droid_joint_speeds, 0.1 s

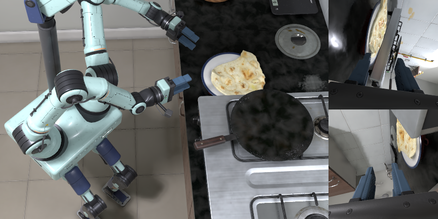R joints -77 42 -20 116 162 47 96, 195 367 173, 29 95 -12, -4 -11 -99, 34. L joints -19 -56 -93 113 44 50 142, 57 583 102, 98 8 -20, 20 3 98, 49. Torso joints 251. Camera 788 -464 1617, -34 40 -85, 75 67 2

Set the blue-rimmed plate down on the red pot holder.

done
